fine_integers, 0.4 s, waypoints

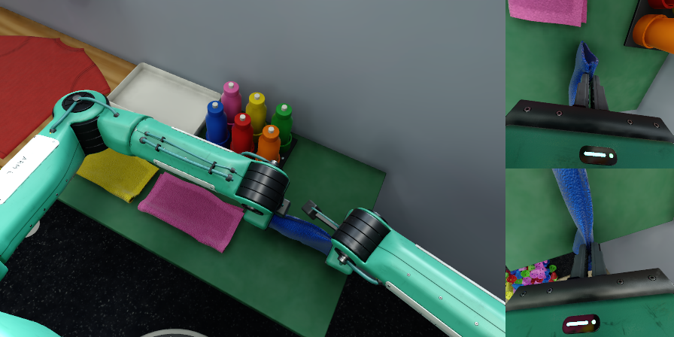R 541 -217 118, 30 1 -96, 96 -1 30, 7. L 546 -45 119, 30 0 -95, 95 -1 30, 4. Base. Camera 221 -141 841, 47 21 -86, 46 -89 4
54132,-21707,11794,20745,20570,3285,656,54585,-4507,11931,20625,20478,3144,449,0,0,0

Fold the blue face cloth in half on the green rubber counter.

51880,-21726,9670,20415,20253,3795,481,52365,-4443,9851,20307,20162,3714,276,-3,4,0
